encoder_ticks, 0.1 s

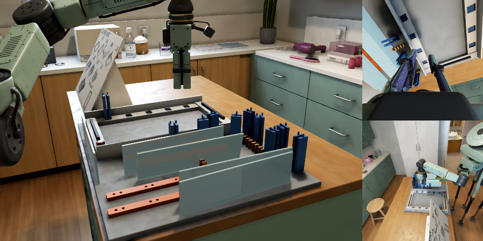R joints -55 115 76 92 64 102 0, 715 29 179, 0 0 -100, 68 73 0, 29. Torso joints 619. Base. Camera 149 -623 405, 60 71 -37, 75 -66 -3
1423,3355,2912,3099,2775,3207,2046,29,619,0,0,2048

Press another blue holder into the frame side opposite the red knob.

1530,3355,2939,3041,2785,3203,2066,29,619,0,0,2048
